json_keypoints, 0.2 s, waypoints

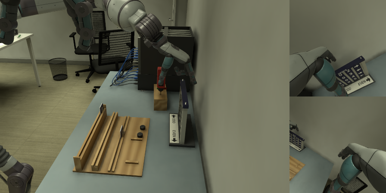R 605 -339 1339, 0 0 -100, 100 0 0, 119, tips 21 -14 152, 30 130 154, 6 130 155. L 873 180 1030, 5 -2 -100, -100 -1 -5, 85, tips 21 14 152, 22 -129 153, 9 -54 94. Base. Camera 808 -720 1433, -7 88 -47, 100 8 0
{"right": {"points": [605.3, -338.3, 1459.4, 535.7, -338.6, 1339.4, 674.7, -338.6, 1339.3], "thumb": [21.3, -13.6, 151.9], "index": [29.9, 129.6, 153.6], "middle": [5.8, 130.3, 154.5]}, "left": {"points": [867.1, 182.7, 1149.9, 820.7, 179.3, 1027.6, 925.1, 180.6, 1032.6], "thumb": [21.2, 13.5, 151.7], "index": [21.7, -128.9, 153.0], "middle": [8.6, -53.9, 94.4]}, "base": [0.0, 0.0, 0.000]}

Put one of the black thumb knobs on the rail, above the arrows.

{"right": {"points": [605.3, -338.3, 1459.6, 535.7, -338.7, 1339.6, 674.7, -338.7, 1339.5], "thumb": [21.2, -13.5, 151.9], "index": [30.0, 129.5, 153.6], "middle": [5.7, 130.2, 154.5]}, "left": {"points": [865.6, 181.5, 1150.9, 826.5, 178.2, 1028.9, 916.2, 179.3, 1033.3], "thumb": [21.2, 2.0, 152.8], "index": [21.2, -122.5, 154.1], "middle": [8.4, -54.5, 93.1]}, "base": [0.1, 0.0, 0.000]}
